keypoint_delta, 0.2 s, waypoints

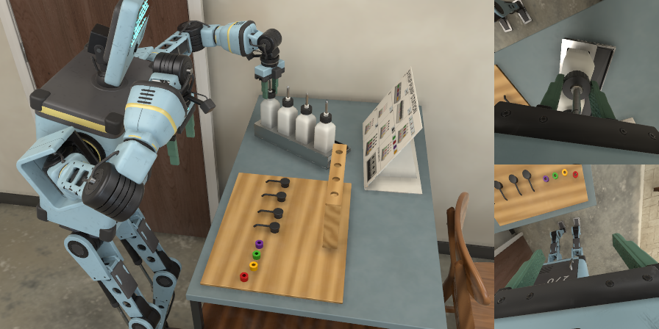R -186 739 1071, 0 100 0, -23 0 -97, 110. L 50 979 1749, 0 100 0, 72 0 69, 40. Base. Camera 1172, -2 60 80, 100 4 0

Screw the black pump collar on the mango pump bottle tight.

R500500500500499500500499499 L499500499509499454495501550 B500500500
